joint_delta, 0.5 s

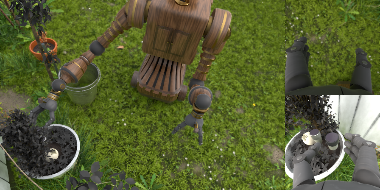R joints 14 35 66 59 -21 63, 705 -560 298, 91 -7 -42, -8 -100 -1, 64, tips 0 -42 145, 23 40 147, 0 40 147, -23 40 147. L joints 12 0 117 0 -109 90, 538 236 360, 34 0 -94, 0 -100 0, 126, tips 0 76 145, 23 -74 147, 0 -74 147, -23 -74 147. Torso joints 221. Camera 1094 21 1316, -61 -8 -79, -27 95 12

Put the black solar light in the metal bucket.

R581461379593505337500t500499500i500500500m500500500r500500500 L499500500499500500500
